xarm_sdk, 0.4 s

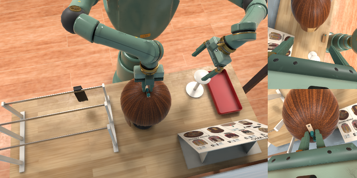R 548 -92 390, 20 -3 -98, 14 99 0, 19. L 515 137 443, 0 -49 -87, -100 0 0, 110. Base. Camera 920 -231 1205, -42 9 -90, 20 98 0
right.set_servo_cartesian([548.0, -91.5, 390.4, -179.7, 11.7, 172.1])
right.set_gripper_position(147)
left.set_servo_cartesian([515.0, 136.6, 443.0, -179.7, -29.7, -90.2])
left.set_gripper_position(850)
base.move(0.0, 0.0, 0.0)

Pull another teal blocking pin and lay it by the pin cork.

right.set_servo_cartesian([547.9, -91.4, 395.7, -179.7, 11.8, 172.1])
right.set_gripper_position(0)
left.set_servo_cartesian([514.8, 136.5, 443.1, -179.7, -29.7, -90.2])
base.move(0.2, 0.2, 0.0)
